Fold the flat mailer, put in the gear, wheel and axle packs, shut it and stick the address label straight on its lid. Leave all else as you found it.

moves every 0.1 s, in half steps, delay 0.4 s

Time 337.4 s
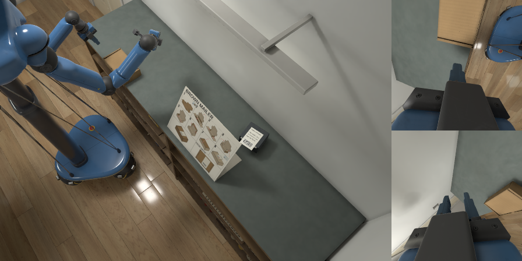C563 R439818550505567574470572438035e379826477 L344857578529595511426530439000e264838538

B501491500
B501486500
B501482500
B501477500
B502473500
B503469501
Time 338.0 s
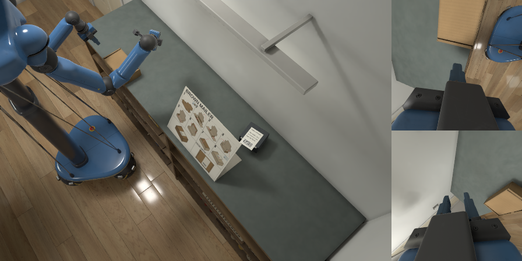C563 R441818548505567574470572437035e381826475 L345857576530595511426530439000e267838535

B503466501
B503462500
B503458500
B503454500
B503451501
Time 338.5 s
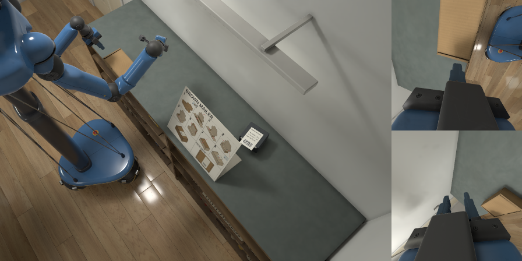C563 R451818537505567574470572437035e392826463 L355857565529595511427530439000e277838524

B503448501
B504446501
B504444500
B504442500
B504439500
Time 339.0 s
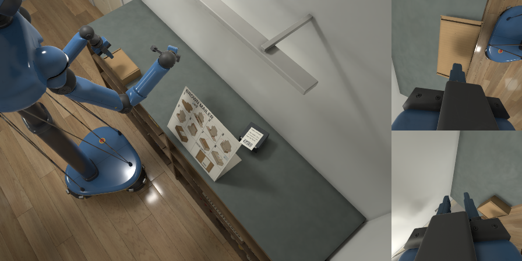C563 R467818519504567574470572437035e409826444 L372857547529595511427530439000e294838504

B504438501
B504437501
B505436501
B505436500
B504436500
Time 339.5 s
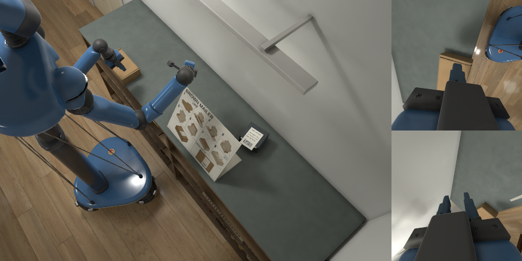C563 R489818495504567574470572437035e432826419 L394857523529595511427530439000e317838480

B504436501
B505436501
B505437501
B504438500
B504439500
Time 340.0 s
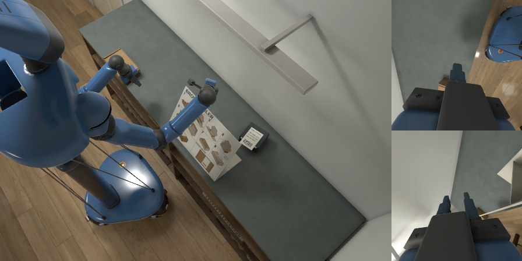C563 R514818469504567574470572437035e456826393 L418857496529595512427530439000e341838453

B504441501
B504444501
B504446500
B504448500
B503451501
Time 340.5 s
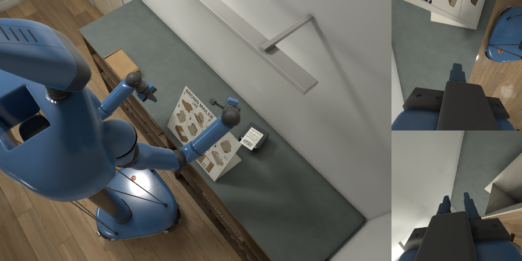C563 R537818443504567574470572437035e479826368 L441857470529595512427530439000e364838427

B503455501
B503458500
B503462500
B502465500
B502469500
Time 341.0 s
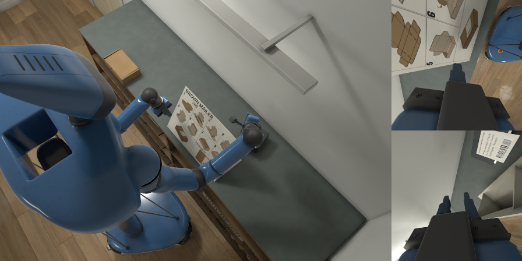C563 R557818422504567575470572437035e499826347 L461857449529595512427530439000e383838406

B502473500
B502478501
B501482501
B501487500
B501491500
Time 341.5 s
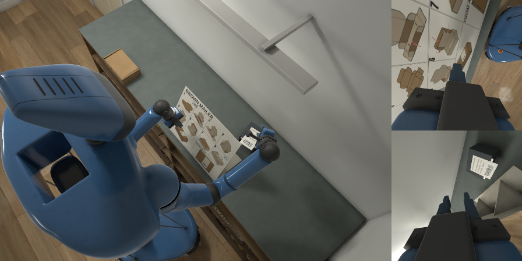C563 R570818407504567575470572437035e511826333 L474857434529595512427530439000e396838393

hold
hold
hold
hold
hold
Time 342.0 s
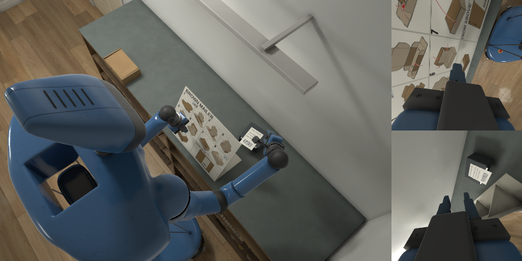C563 R576818402504567575470572437035e516826329 L480856429529595512427530438000e400838388

hold
R500504497503498500500
R490524497514494499500
R479546494525488497497
R474554491529486496500
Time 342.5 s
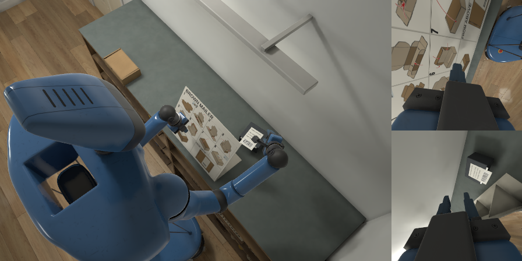C563 R575818402504567574470572437035e516826329 L479857429529595512427530438000e400838388

R474556491531486494500
R475556493532486495500
R476556491532486495500
R476556491531486497500
R477558494529484496500
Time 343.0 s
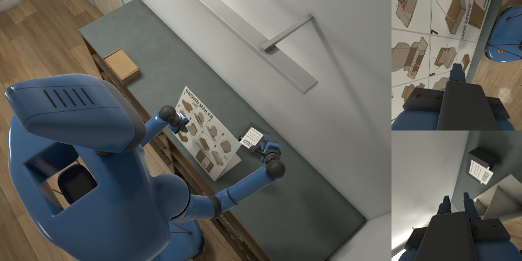C563 R571828401498552586478583449032e505832320 L479857429529595512427530438000e400838388

R480562496527486496500
R484570497524490496500
R490580502518492497500
R495586506513494497500
R498590509510494498500
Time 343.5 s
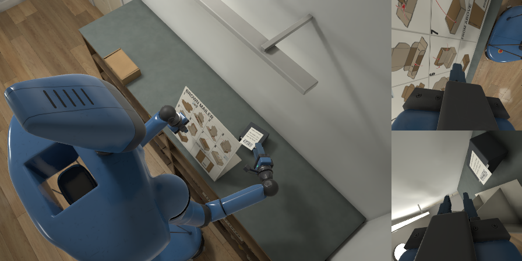C563 R564844399486525596487596474032e497835315 L479857429529595512427530438000e400838388

R497586513508494499500
R492556532
R488526550501500498500
R487512551
R489506542
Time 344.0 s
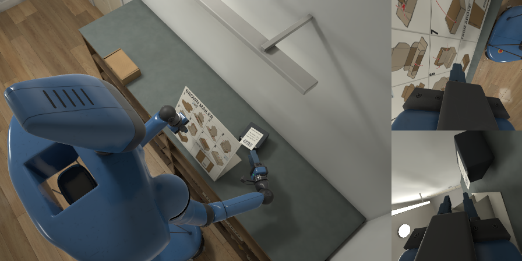C563 R562867400480510597491599488032e505833319 L479856429529595512427530438000e400838388

R491504536
R492502532
R495500519
hold
R500500500
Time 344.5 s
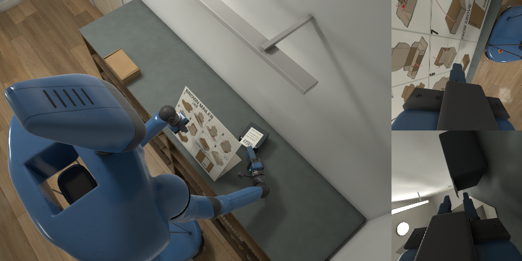C563 R560873412479508597491599490032e509830325 L479857429529595512427530438000e400838388

R500500500500500500469
hold
hold
hold
hold
hold
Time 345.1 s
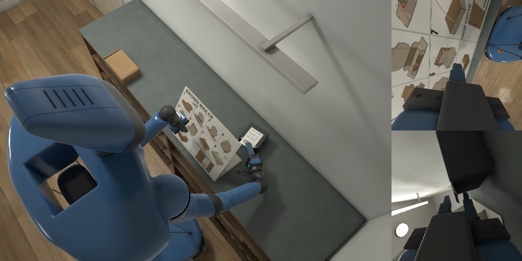C563 R559874416479508598491599490032e509830326 L479857429529595512427530438000e400838388

R498496499
R498478499
R498460499
R498450499
R500448497500500500500
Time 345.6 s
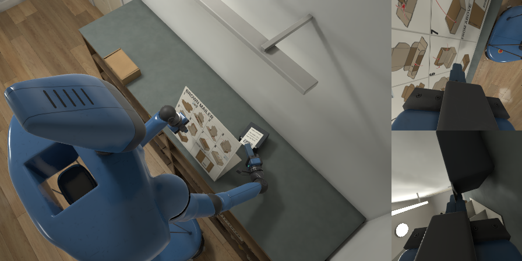C563 R559873416480508598491599490005e509830326 L479857429529595512427530438000e400838388

R500450500
R500448497
R503432490
R505418481
R504408480500502500500
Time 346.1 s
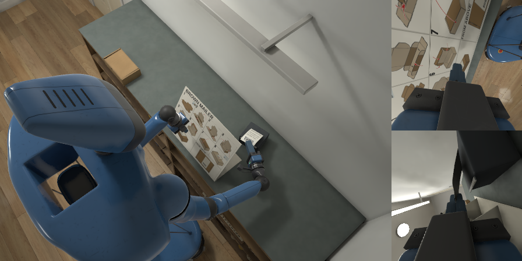C563 R559861416480509597491599489005e503833323 L479856429529595512427530438000e400838388

R503406484500504500500
R500406490502508501500
R499406494502510501500
R495408496501512498500
R489408494501516498500
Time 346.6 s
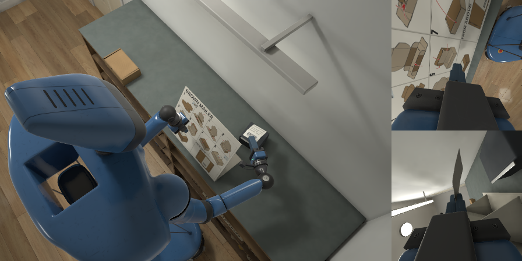C563 R560838412481510598491599488005e499834319 L479857429529595512427530438000e400838388

R485408493502520501500
R484414492502520501500
R489446494500514500500
hold
hold
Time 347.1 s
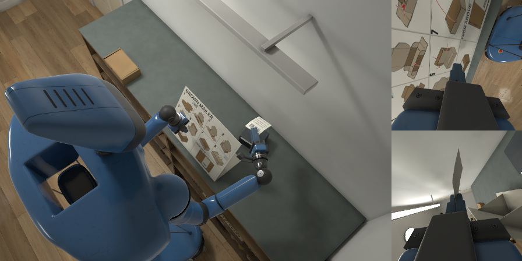C563 R558812410496509599490599490005e494836317 L479857429529595512427530438000e400838388

hold
hold
hold
R496498499
hold
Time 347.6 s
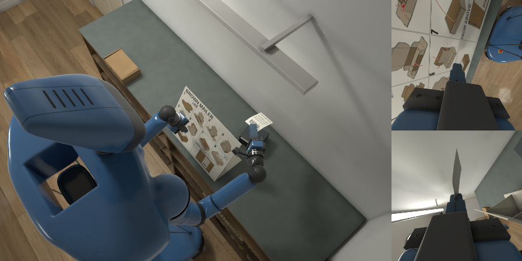C563 R557806409502509600489599491005e493836317 L479857429529595512427530438000e400838388

R497500500
hold
hold
hold
B500501500
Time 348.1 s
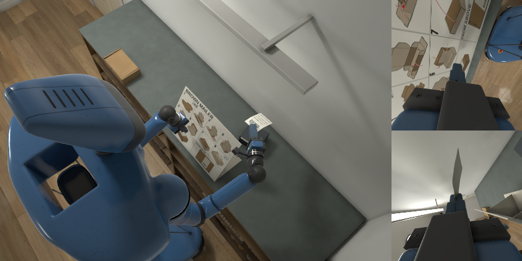C563 R556806409502509600489599491005e492836317 L479857429529595512427530438000e400838388

B499504500
B499508500
B498512500
B497516500
B497520500
B496524500
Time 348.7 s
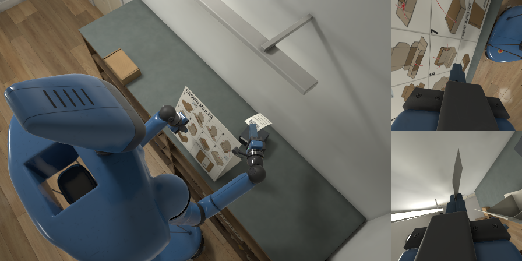C563 R556806409502509600489599491005e491836318 L479857429529595512427530438000e399838389

B496527500
B495530500
B494533499
B494537499
B494540500
